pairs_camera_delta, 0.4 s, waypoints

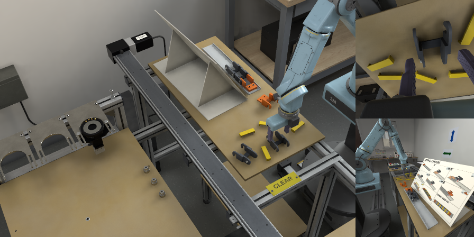R 383 42 1597, 7 68 73, -88 38 -28, 60. Base. Camera 1272, -7 -68 -73

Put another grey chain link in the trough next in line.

position x=+3 y=+20 z=+22 rotation rx=+0.0 ry=-0.1 rz=+0.0 | base forward=+0 left=+0 turn_left=+0.0
